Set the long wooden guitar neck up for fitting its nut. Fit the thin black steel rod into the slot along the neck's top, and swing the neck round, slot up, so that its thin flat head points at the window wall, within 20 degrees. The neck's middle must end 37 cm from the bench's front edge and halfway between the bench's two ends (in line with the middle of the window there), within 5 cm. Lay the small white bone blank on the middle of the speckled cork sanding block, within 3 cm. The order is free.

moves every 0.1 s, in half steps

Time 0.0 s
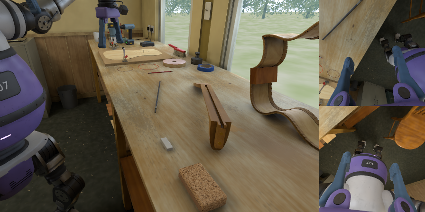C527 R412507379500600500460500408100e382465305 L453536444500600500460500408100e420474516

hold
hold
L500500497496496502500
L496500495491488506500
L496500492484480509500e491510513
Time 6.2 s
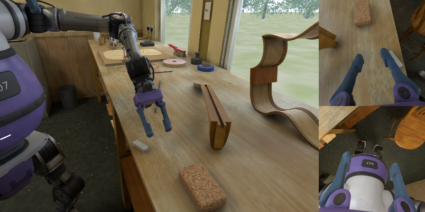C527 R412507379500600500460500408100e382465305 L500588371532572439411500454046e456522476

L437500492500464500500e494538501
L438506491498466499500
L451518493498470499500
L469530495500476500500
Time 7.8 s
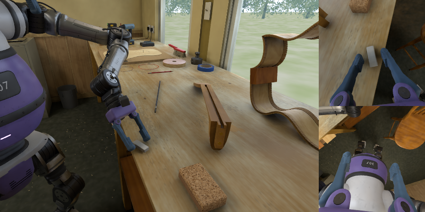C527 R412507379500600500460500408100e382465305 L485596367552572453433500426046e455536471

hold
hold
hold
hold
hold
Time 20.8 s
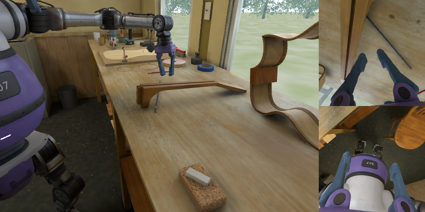C527 R412507379500600500460500408100e382465305 L507573464510599486415516551028e435518516

L459524513509470509500
L468532511509468509500
L476540510507468507500
L484546506506468509500
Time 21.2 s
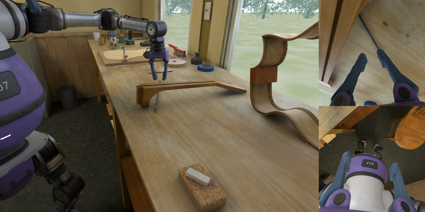C527 R412507379500600500460500408100e382465305 L500580467507600495405508530028e433519519

L490548503506468509500
L494550501506470509500
L497550500504478508500
L499546502502488504500
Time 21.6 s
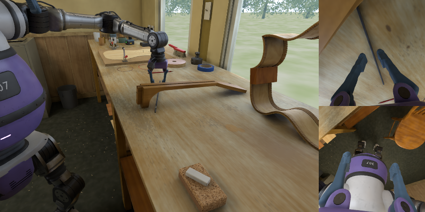C527 R412507379500600500460500408100e382465305 L498591467500600499400501508028e435522516

L499528502502494501500
hold
hold
L500514500
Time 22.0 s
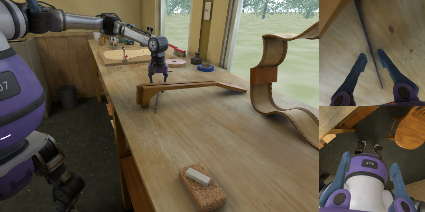C527 R412507379500600500460500408100e382465305 L498594467500600500400500506028e436523515

L500526500500500500490e502502497
L500524500e502502497
L501514498e501500498
L500510500
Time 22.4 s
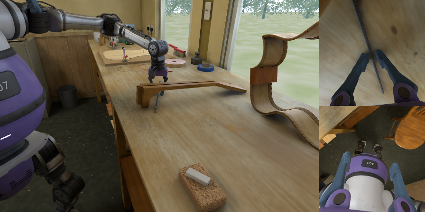C527 R411507379500600500460500408100e382465305 L498599467500600500400500506019e436523514

L500508500500500500491
L500508500500500500491
L500506500500500500495
L500506500500500500495
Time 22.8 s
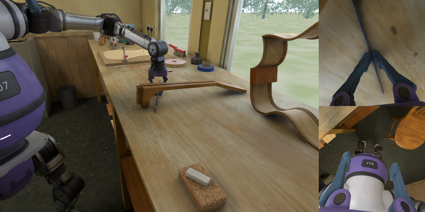C527 R411507379500600500460500408100e382465305 L498599467500600500400500506006e436523514

hold
hold
L500498500
L500486500
L502480501
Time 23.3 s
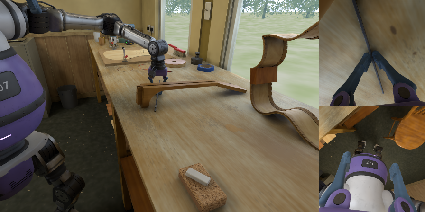C527 R412507379500600500460500408100e382465305 L498597467500600500400500506005e436523515

hold
hold
L501498498
hold
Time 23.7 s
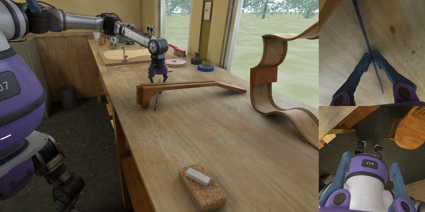C527 R412507379500600500460500408100e382465305 L498596467500600500400500506005e436523515

L501496513
L501496540
L503494566
L506492585
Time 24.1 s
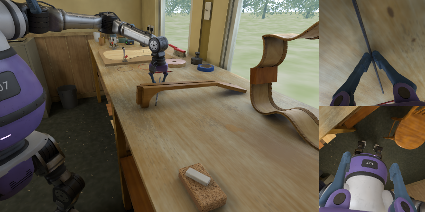C527 R412507379500600500460500408100e382465305 L499595478500600500400500506005e433522518

L507482595
L505470594
L504448578
L503420551
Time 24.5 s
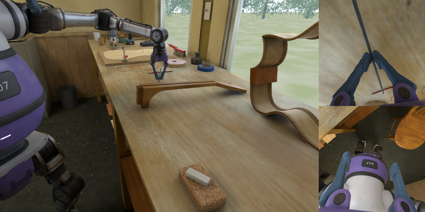C527 R412507379500600500460500408100e382465305 L500586497500600500400500506005e426519524

L506412519500508500500
L509426491500522500500
L515446469500532500500
L519462455500534500500
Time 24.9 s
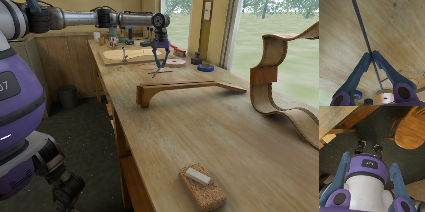C527 R412507379500600500460500408100e382465305 L502572495500600499402501520005e427516524

L522476447502536501500e537492472
L526486442499536502500e539494466
L527494441499536502500
L524500441500536500500
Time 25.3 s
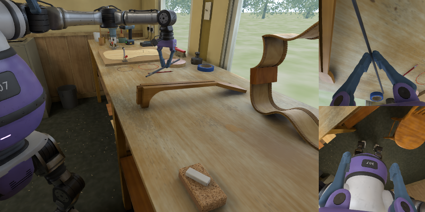C527 R412507379500600500460500408100e382465305 L508569481499600499413499550005e435516517

L524498441498536499500
L526498442498536499500
L527498441500536500500
L525498440500536500500
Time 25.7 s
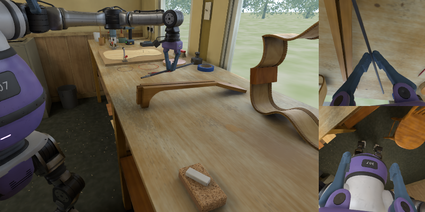C527 R412507379500600500460500408100e382465305 L514568468498600499431500572005e443517507

L524500441500536500500
L526500442500536500500
L526502442500534500500
L525508444498534499500
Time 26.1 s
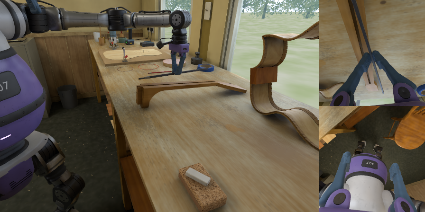C527 R412507379500600500460500408100e382465305 L519569455497600499453500588005e450517496

L519514455498528499500
L511520474500516500500
L505518486500506500500
L502508497500502500500
